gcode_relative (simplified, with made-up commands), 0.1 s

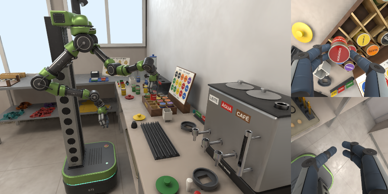R 175 -305 740, 14 -61 -78, -50 -72 48, 12, tips 0 -15 146, 12 14 147, -12 14 147. L 561 -222 949, 0 1 -100, 79 61 0, 40, tips 0 29 145, 12 -28 146, -12 -28 146. Base. Camera 202 -1442 1358, 22 92 -34, 97 -23 0

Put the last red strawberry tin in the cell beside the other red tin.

T1 G91 G1 X0.0 Y0.0 Z0.0 A0.0 B0.0 C0.0 S11.9
T2 G91 G1 X-0.8 Y0.3 Z-3.6 A0.0 B0.0 C0.0 S25.1
